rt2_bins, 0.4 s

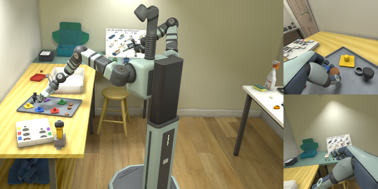R 522 -208 312, 80 42 -42, 54 -82 20, 81, tips 13 -10 103, 18 89 104, 3 90 105, -11 90 102. L 547 489 47, 44 31 -84, 56 -83 -1, 11, tips 13 -22 105, 13 -55 106, 5 -37 58, -8 -34 51. Base. Camera -1135 1197 911, 65 -63 -41, -67 -74 7

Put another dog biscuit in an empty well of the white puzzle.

0 128 128 128 128 128 128 0 128 128 128 128 128 128 128 128 128 128 128 128 77 163 146 128 128 149 255 128 129 128 127 128 128 128 128 128 128 127 127 128 128 128
